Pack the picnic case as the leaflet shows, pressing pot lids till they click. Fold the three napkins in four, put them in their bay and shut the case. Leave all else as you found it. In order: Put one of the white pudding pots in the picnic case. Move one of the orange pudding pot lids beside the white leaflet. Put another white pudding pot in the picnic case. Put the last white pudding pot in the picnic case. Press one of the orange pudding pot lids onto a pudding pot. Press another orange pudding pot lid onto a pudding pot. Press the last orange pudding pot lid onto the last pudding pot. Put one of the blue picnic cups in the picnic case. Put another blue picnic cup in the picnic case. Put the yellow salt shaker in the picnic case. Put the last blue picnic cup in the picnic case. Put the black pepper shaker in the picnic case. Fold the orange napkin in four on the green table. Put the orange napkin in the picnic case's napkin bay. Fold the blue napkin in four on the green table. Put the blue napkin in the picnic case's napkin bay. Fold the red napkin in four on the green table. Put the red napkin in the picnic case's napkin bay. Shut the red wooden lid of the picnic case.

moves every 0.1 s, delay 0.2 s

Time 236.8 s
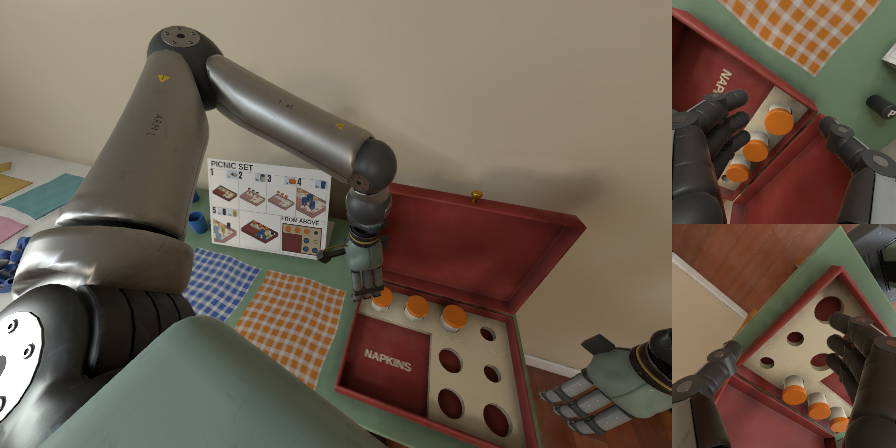C546 R607630268499600500415500447084t500448645i523550647m500550647r477550647e634528208 L515625325500600500476500597068t500544645i523458646m500458646r477458646e447524344 E532546

B492545509
B491551510
B490556512
B489561513
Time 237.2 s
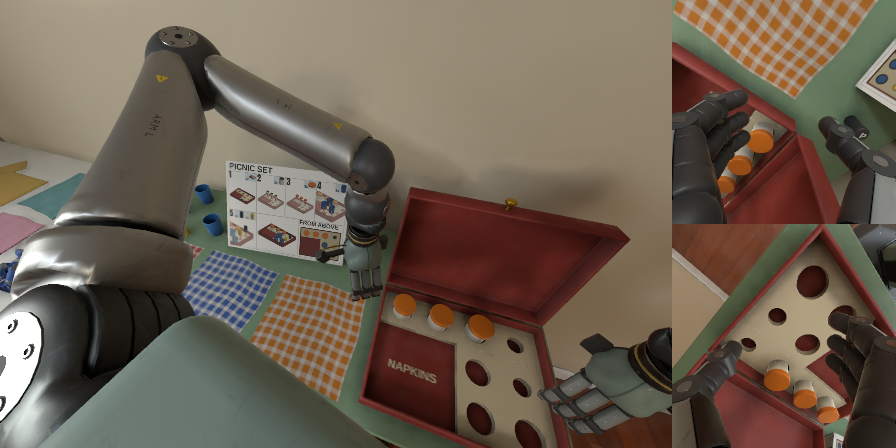C546 R607629268500600500415500447084t500448645i523550647m500550647r477550647e634528209 L515625325500600500476500597068t500544645i523458646m500458646r477458646e446524344 E532546

B489564513
B488568513
B488566513
B488566514
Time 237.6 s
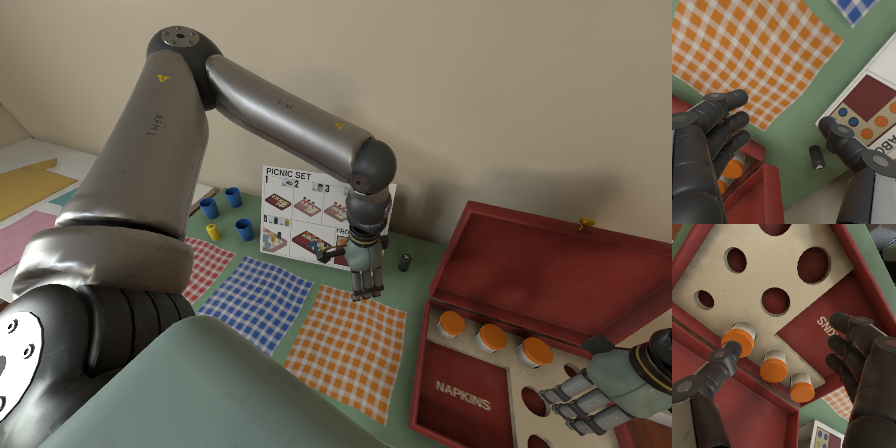C546 R607629268500600500415500447084t500448645i523550647m500550647r477550647e633528209 L515625324500600500476500597068t500544645i523458646m500458646r477458646e445524344 E532546

B489562513
B490558512
B490554511
B491549510
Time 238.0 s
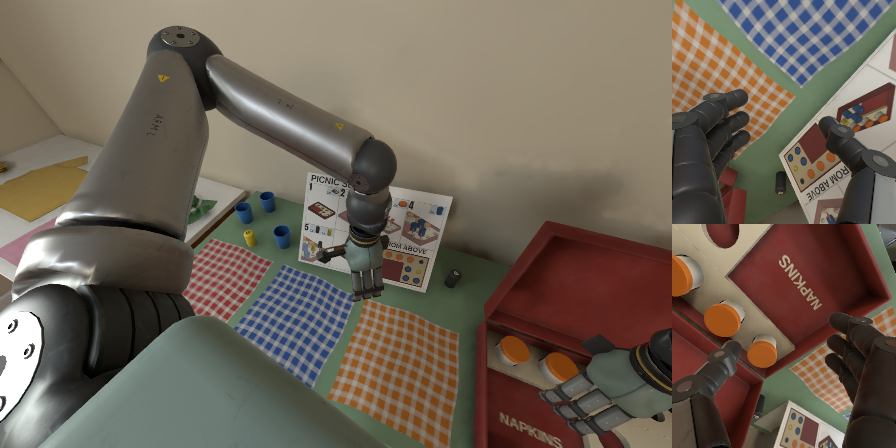C546 R607629268500600500415500447084t500448645i523550647m500550647r477550647e635528208 L515625324500600500476500597068t500544645i523458646m500458646r477458646e447524343 E532546

B493540508
B495532507
B496524505
B497514503
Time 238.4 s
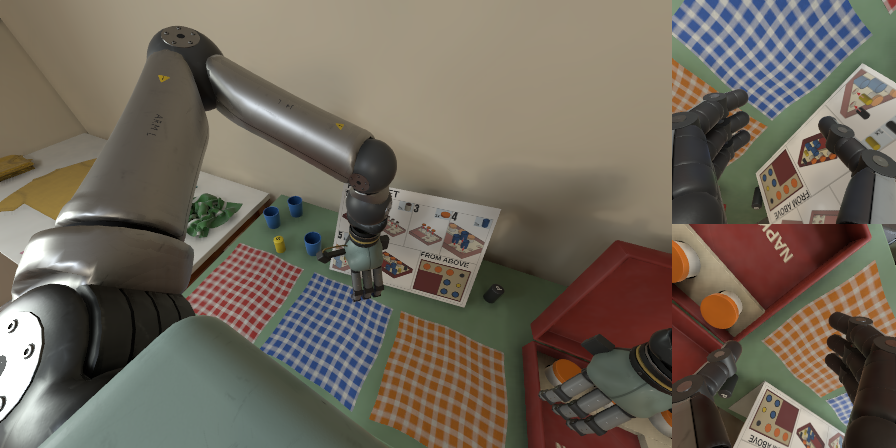C546 R608629268500600500415500447084t500448645i523550647m500550647r477550647e637528207 L516625324500600500476500597068t500544645i523458646m500458646r477458646e450524343 E532546

B499506502
B502509507
B504520517
B506534527
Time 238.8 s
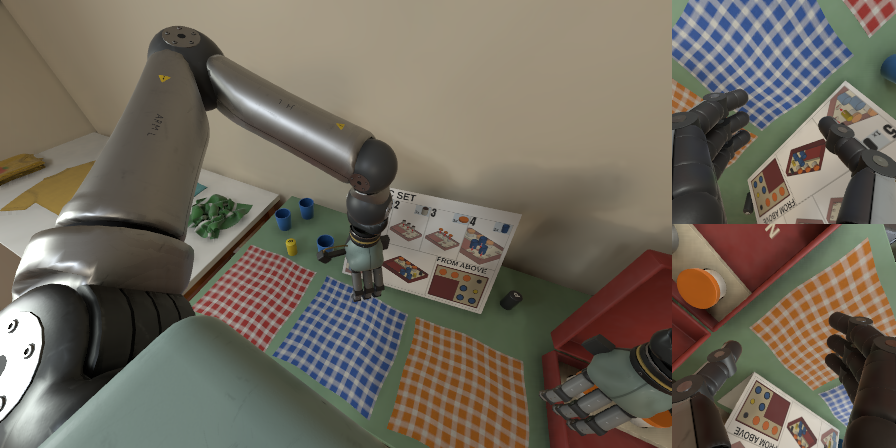C546 R607629268500600500415500447084t500448645i523550647m500550647r477550647e637528208 L515625324500600500476500597068t500544645i523458646m500458646r477458646e449524343 E532546

B508546536
B509554543
B509558547
B510560548
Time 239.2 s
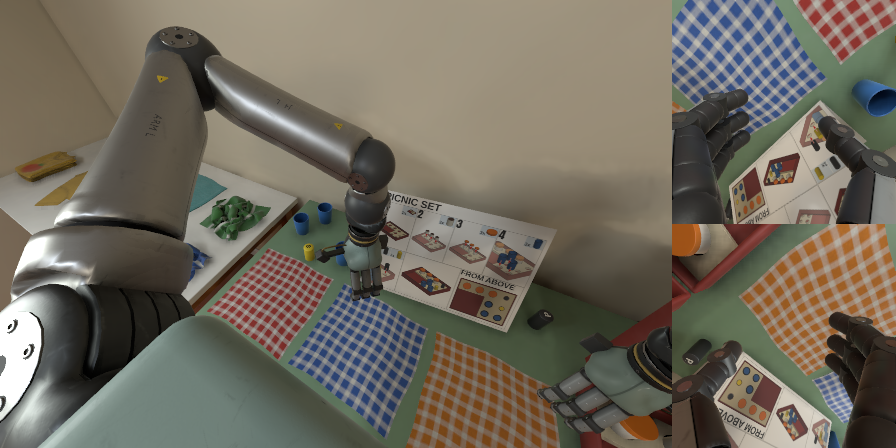C546 R606629269500600500415500447084t500448645i523550647m500550647r477550647e633528213 L514625325500600500476500597068t500544645i523458646m500458646r477458646e443524345 E532546

B509556545
B508549540
B507541534
B505529524
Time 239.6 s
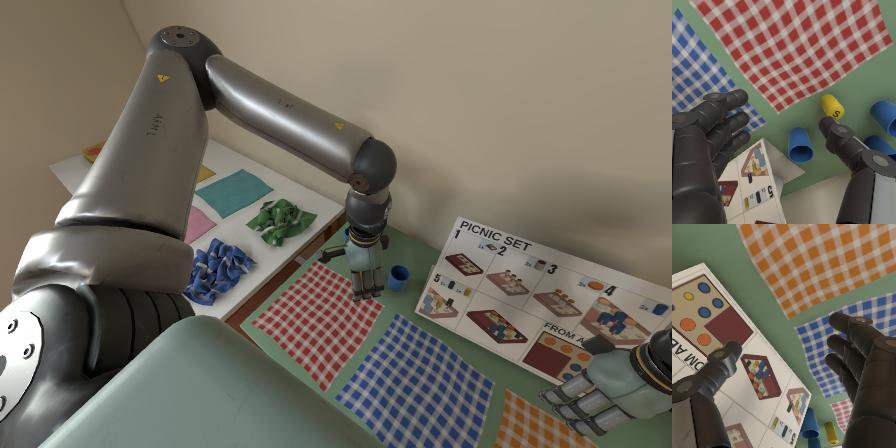C546 R607629267500600500415500447084t500448645i523550647m500550647r477550647e637528206 L515625324500600500476500597068t500544645i523458646m500458646r477458646e450524342 E532546

B503515513
hold
hold
hold
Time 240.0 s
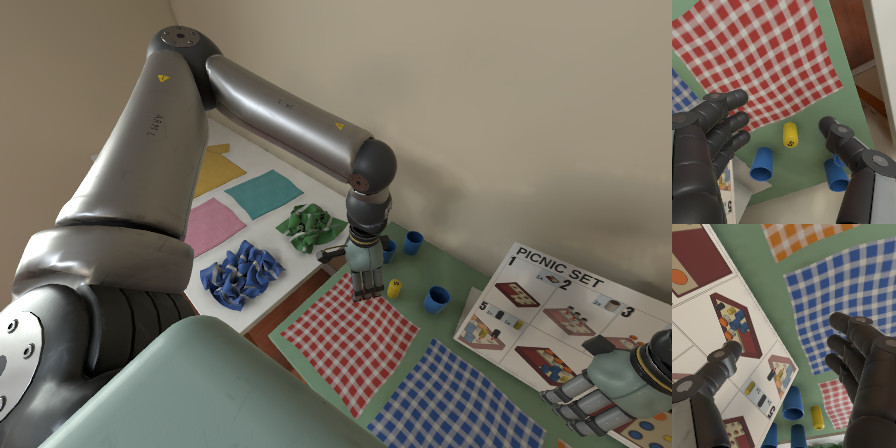C546 R608629267501600500415500447084t500448645i523550647m500550647r477550647e639528204 L516625323501600500476501597068t500544645i523458646m500458646r477458646e453523341 E532546

hold
hold
hold
hold
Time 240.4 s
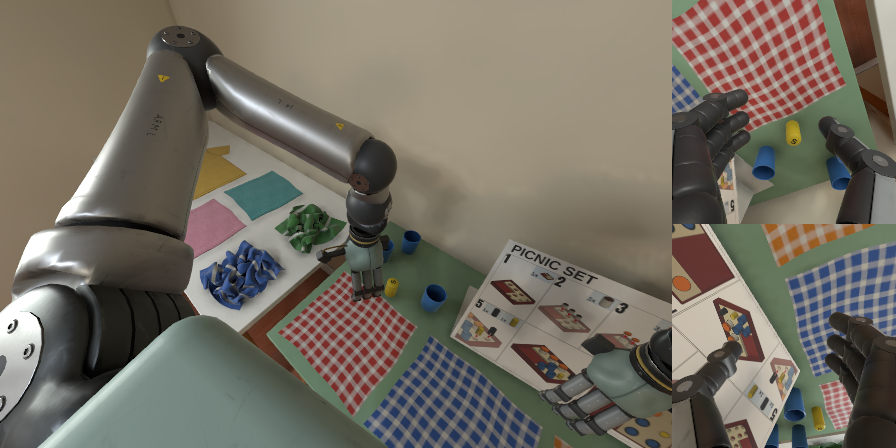C546 R607629268500600500415500447084t500448645i523550647m500550647r477550647e636528207 L515625324500600500476500597068t500544645i523458646m500458646r477458646e449524343 E532546

hold
hold
hold
R494499504t500502500 L501500504t500503500i500496500m500497500r500497500
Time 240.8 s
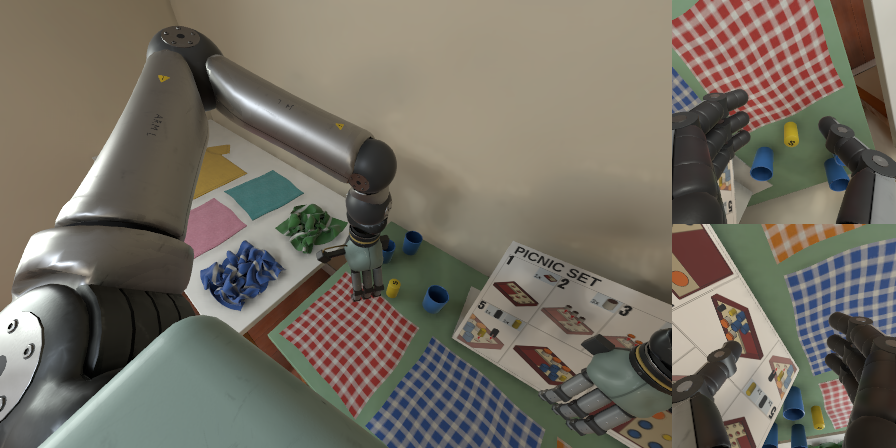C546 R607629268500600500415500447084t500448645i523550647m500550647r477550647e637528207 L515625324500600500476500597068t500544645i523458646m500458646r477458646e450524343 E532546

R489499510500501500500t500501500i500499500m500499500r500499500 L503501508500501500500t500507500i500493500m500493500r500493500
R483500516500502500500 L506503513500502500500
R479500520500503500500 L508504516500502500500
R474500524500503500500m500499500 L511504519500502500500
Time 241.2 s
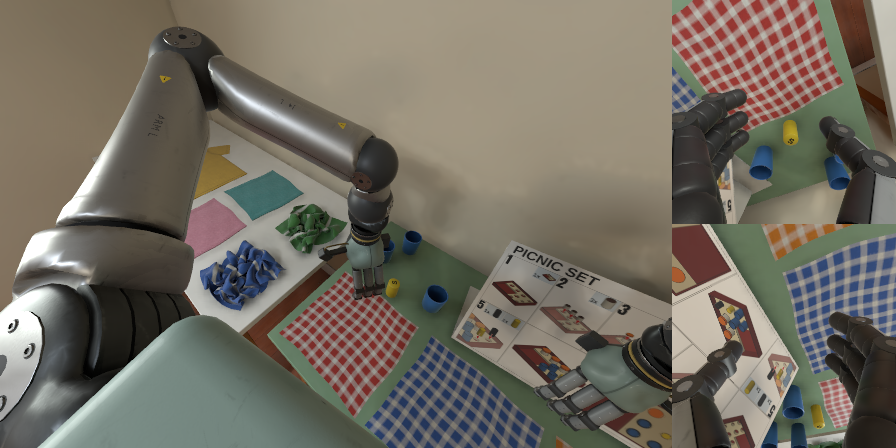C546 R604629271500600500414500448083t500449645i523550647m500550647r477550647e636527213 L517625327500600500478500597075t500547645i523454646m500454646r477454646e451524343 E532546

R471499528500504500500e487494541 L513504522500503500500
R469500529500504500500e485495542 L514504526500503499500
R468500530501504500500e483497541 L516505529500503499500
R468500530501504501500e481499539 L516506528501503500500
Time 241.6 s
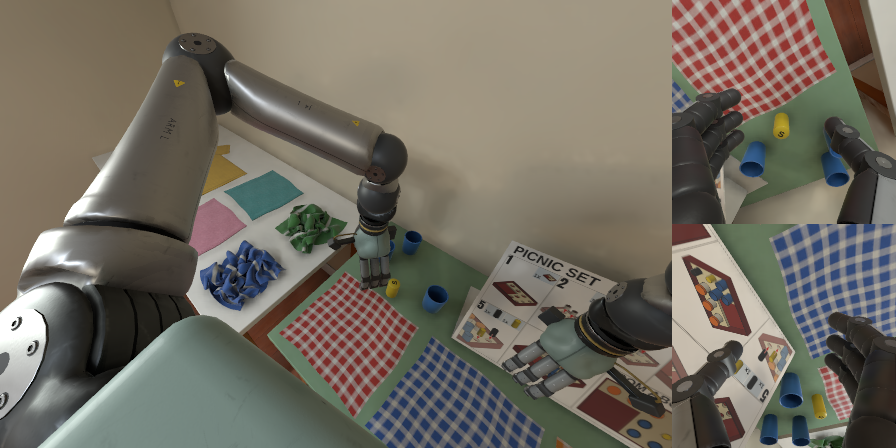C546 R593629282500600500412500453083t500449645i523550647m500549647r477550647e630525230 L522627336500600500481500598081t500550645i523451646m500451646r477451646e455526344 E532546

R468500530500504501500 L517506528501503500500
R469500530500504500500 L517506528501503499500
R470501531500504500500 L516508528500503500500
R474504532500504501500 L515509527500503500500e524506498
